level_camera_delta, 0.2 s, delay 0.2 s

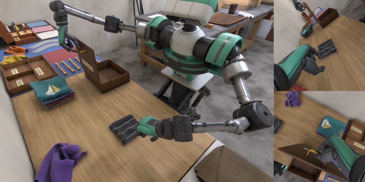R -337 363 822, 60 78 17, -62 59 -52, 0, tips 15 36 125, 16 56 125, 6 44 74, -10 40 66, -22 39 60. L 45 527 371, -10 99 11, 71 14 -69, 21, tips 15 -22 125, 15 -71 126, 6 -44 74, -10 -40 66, -21 -39 59. Base. Camera 641, 0 63 78, 100 0 0

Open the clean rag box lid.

R498505497500500501500t501507498i501495498r500500500l500500500 L500500500500500500499t500500500i500500500m500500500l500500500 B500500500
